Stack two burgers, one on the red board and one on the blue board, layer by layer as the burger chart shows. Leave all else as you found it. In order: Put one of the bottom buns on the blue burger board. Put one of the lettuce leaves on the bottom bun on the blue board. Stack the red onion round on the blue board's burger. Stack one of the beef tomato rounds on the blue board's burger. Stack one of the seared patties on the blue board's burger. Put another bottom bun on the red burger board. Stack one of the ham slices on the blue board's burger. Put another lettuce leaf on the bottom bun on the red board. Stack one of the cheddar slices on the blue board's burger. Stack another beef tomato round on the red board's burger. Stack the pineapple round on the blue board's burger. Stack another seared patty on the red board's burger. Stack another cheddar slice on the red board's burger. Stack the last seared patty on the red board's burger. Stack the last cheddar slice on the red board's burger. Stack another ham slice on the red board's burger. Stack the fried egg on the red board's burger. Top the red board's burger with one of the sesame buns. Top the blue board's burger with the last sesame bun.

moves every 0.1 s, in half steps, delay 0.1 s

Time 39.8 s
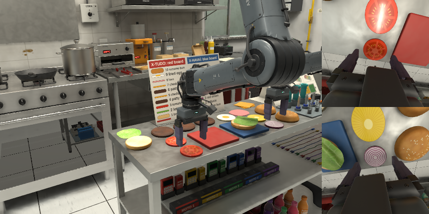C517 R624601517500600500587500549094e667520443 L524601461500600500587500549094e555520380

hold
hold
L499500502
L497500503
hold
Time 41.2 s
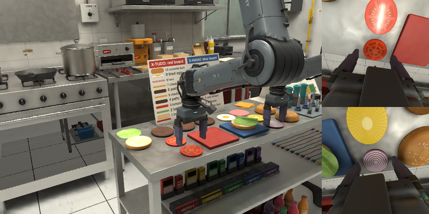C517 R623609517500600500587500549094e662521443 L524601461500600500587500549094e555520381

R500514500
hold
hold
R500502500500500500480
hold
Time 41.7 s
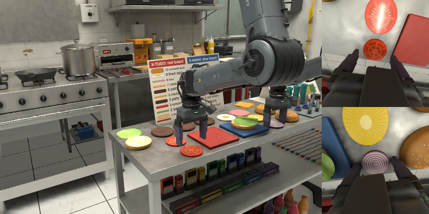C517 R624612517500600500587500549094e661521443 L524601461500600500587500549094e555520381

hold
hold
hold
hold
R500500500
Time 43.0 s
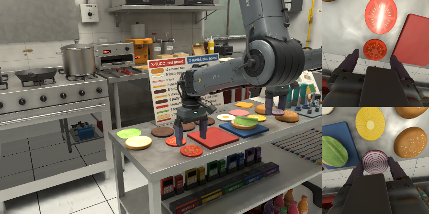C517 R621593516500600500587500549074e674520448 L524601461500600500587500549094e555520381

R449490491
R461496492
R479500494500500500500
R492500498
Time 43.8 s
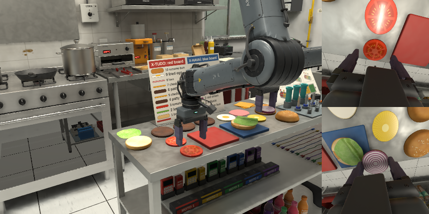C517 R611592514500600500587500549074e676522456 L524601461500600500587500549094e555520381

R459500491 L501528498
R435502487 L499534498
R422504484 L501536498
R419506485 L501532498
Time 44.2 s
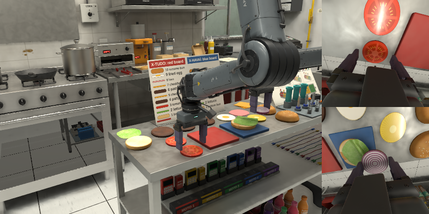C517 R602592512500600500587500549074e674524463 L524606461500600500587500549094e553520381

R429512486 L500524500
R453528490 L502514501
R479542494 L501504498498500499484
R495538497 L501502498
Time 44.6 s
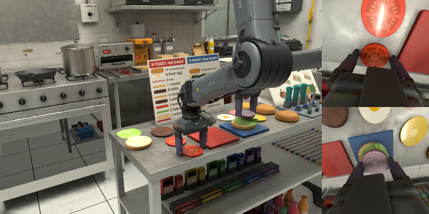C517 R587597510501600500587499549074e663527468 L524612461500600500587500549094e550521382

R498526499499500502519
R500514500
R501504498500500500500 L500502500500500500500
R502500501
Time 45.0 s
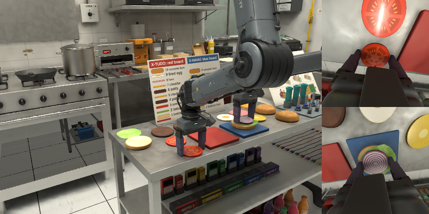C517 R586602509500600500587500549074e661527466 L523612461500600500587500549079e551521382

L504502501
hold
R500498500
R500486500
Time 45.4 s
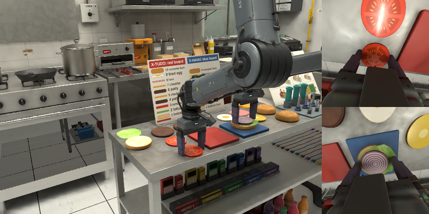C517 R587602510500600500587500549093e661527466 L524612461500600500587500549079e550521382

R501470502
R506450508
R513434520 L501498498
R522436541 L500484500
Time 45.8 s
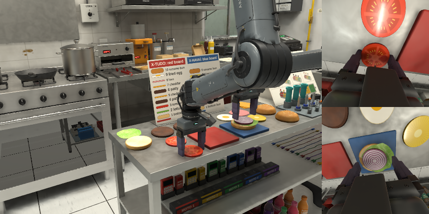C517 R588593511500600500587500549093e666527471 L524612461500600500587500549079e550521382

R533450562 L501466502
R540470577 L510450509
R545490582 L524440519
R546500584 L543442534
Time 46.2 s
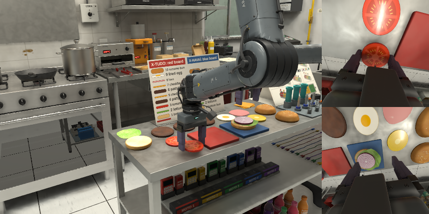C517 R594584523500600500587500549093e667527473 L525605461500600500587500549079e553520381

R548504585 L557452544
R548504587 L550464540
R546502586 L536476530
R544502584 L519488515
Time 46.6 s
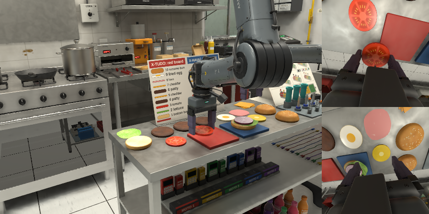C517 R605585542500600500587500549093e660528472 L535594469500600500587500549079e549521382

R544504578
R534502560 L502500501
R524500543
R511500521
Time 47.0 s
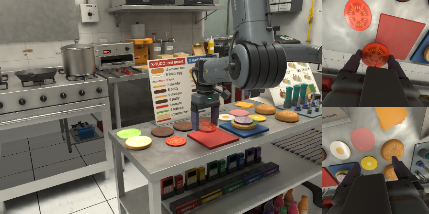C517 R614585558500600500587500549093e654529478 L538592471500600500587500549079e548522383

R502500507
R500502500
hold
L501500502
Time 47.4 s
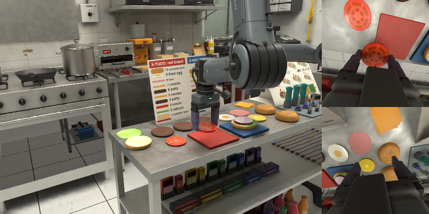C517 R616585561500600500587500549093e653529480 L538592471500600500587500549079e548522383

L515500512
L531500525
L549500542
L565502554
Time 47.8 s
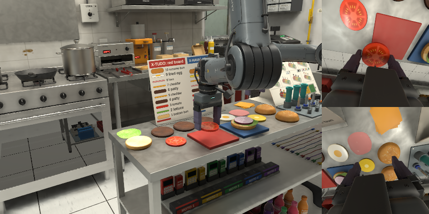C517 R616585561500600500587500549093e653529480 L543592475500600500587500549079e544523387

L574502558
L576500559
L577500561
L577500561
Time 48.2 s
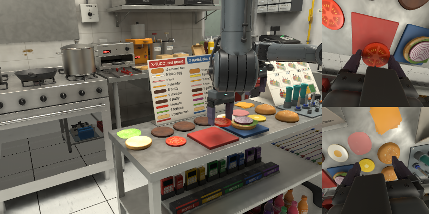C517 R616585561500600500587500549093e653529480 L557593486500600500587500549079e541527398

L579500562
L577500561
L574500558
L569502553
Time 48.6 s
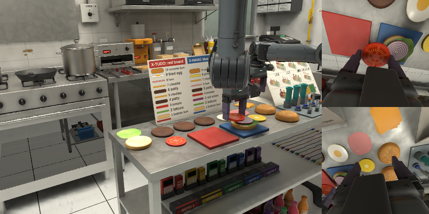C517 R616585561500600500587500549093e653529480 L576593501500600500587500549079e545529419

L553514541
L536526528
L517530513
L505524503502500501515
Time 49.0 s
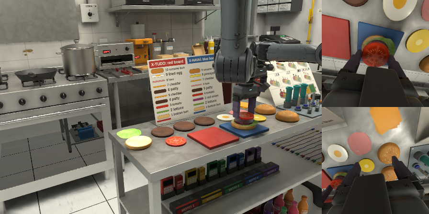C517 R616585561500600500587500549093e653529480 L586596509500600499587500549079e549528428

L500514500
hold
hold
hold
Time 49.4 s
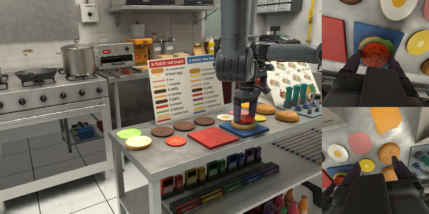C517 R616585561500600500587500549093e653529480 L587600510500600500587500549079e550528429

hold
L498498499
L498484499
L498472499
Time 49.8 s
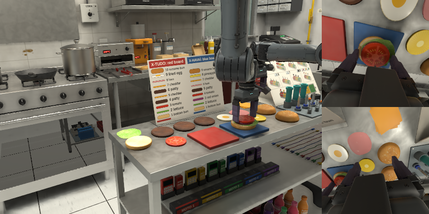C517 R616585561500600500587500549093e653529480 L587599510500600500587500549094e550528428

L498480499
hold
Re496500491
L500500500
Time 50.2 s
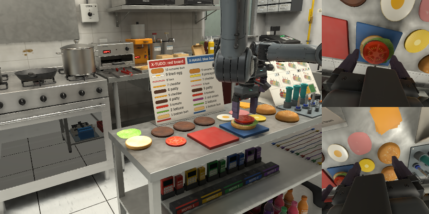C517 R616585561500600500587500549093e653529480 L587596509500600500587500549094e549528428

Re494500490
hold
L498498499
R487508495 L479486494
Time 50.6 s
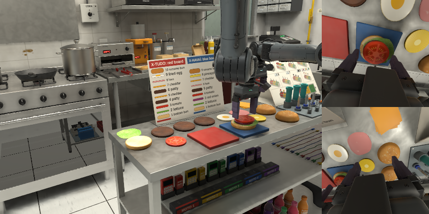C517 R616585561500600500587500549093e652529478 L587596509500600500587500549094e549528428

R468520488 L452476486
R446536478 L426482477
R431544470 L408496472
R422542465 L400502472
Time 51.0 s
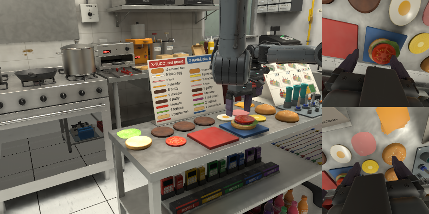C517 R609590558500600500587500549093e651529478 L577592507500600500587500549094e546529422

R416532466e487498517 L398502471
R410520464 L398502471
R411512462 L400502472
R407506459 L400502470500500500500
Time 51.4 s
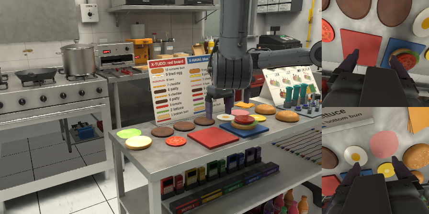C517 R588597550501600500587499549093e646528483 L552592500500600500587500549094e544528409

R407504461 L398502470
R407504461 L400504472
R407506461 L397506473
R409506462 L398508471
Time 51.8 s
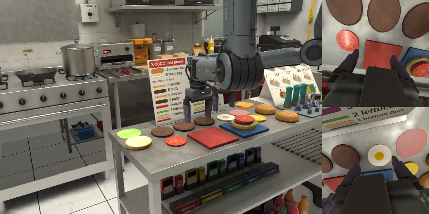C517 R570599542500600500587500549093e639527486 L532593494500600501587499549094e547528405

R414504463500498500500 L400508470
R431502470 L400508472
R452502479 L400508472
R474502489 L400510472
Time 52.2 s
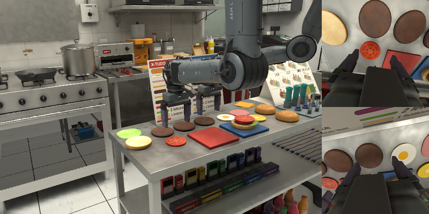C517 R550600534501600500587499550093e625523490 L506595487500600501587499549094e549528409

L400510472
L400508472
L406508473
L424506476
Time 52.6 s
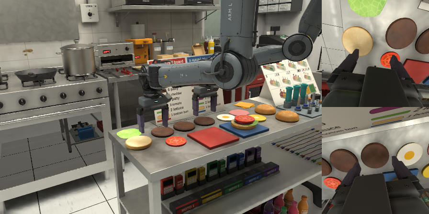C517 R548600533500600500587500550093e624523490 L484597481501600501587499549094e543529416

L444504483
L469502492
L490500497
hold
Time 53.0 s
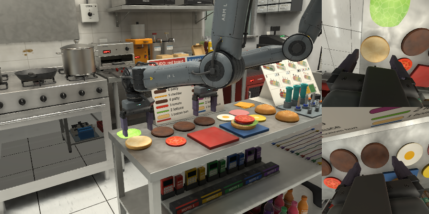C517 R548600533500600500587500550093e625523490 L474598478500600501587499549094e539528418

hold
hold
hold
Re506502508
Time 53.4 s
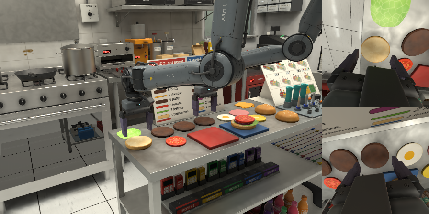C517 R548600533500600500587500550093e624523490 L474598478500600500587500549094e539528418

hold
R501512502
R498528499
R498538499500502500500
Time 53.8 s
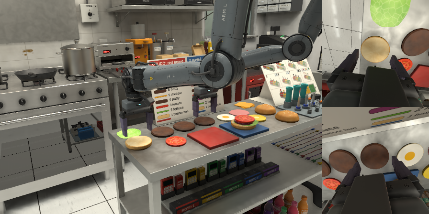C517 R548603533500600500587500550093e624523491 L474598478500600500587500549094e539529418

R498538499
R500534500e493494511
R500528500e496496514
R502520501e498498508
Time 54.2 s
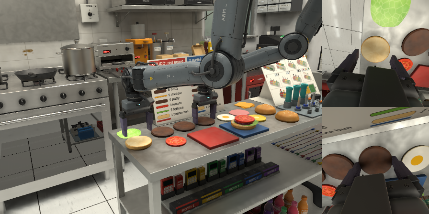C517 R548610533500600500587500549094e622522494 L474598478500600500587500549094e539528418

R502512499500500500490e499498502
R503508497500500500490
R502506499500500500490
R504506499498500499490
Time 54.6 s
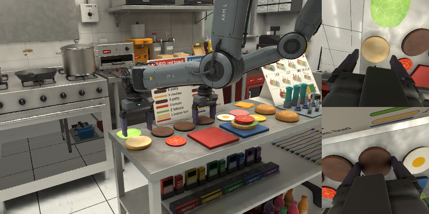C517 R547611533500600501587500549084e622522494 L474598478500600500587500549094e539528418

R502502499500500500490
R501500498500500500500
hold
R500490500
